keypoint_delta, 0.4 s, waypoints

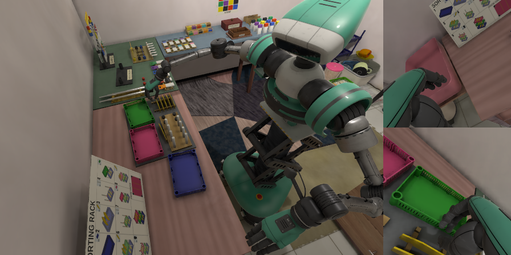R -277 807 957, -5 100 -1, -94 -5 -34, 10, tips 15 34 124, 24 59 125, 7 59 125, -10 40 66, -21 39 59. L 203 671 148, 0 100 1, 94 0 34, 96, tips 15 12 123, 21 -106 124, 4 -106 125, -13 -107 122, -28 -104 102. Base. Camera 907, -3 76 65, 100 4 0

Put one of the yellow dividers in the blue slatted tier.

R496502507498501502498501502t500500500i500500500m500500500r500500500l500500500 L500500500 B500500500
